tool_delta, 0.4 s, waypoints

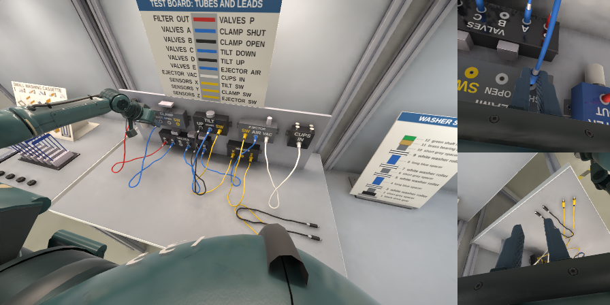R 482 309 29, -28 92 27, -69 1 -73, 28. L -325 393 572, 15 81 57, -97 1 25, 11. Base. Head 15 45. Camera 590, 0 71 71, 100 0 0

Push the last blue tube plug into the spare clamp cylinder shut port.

R500500500500501500500 L484498509500500501489 B500500500
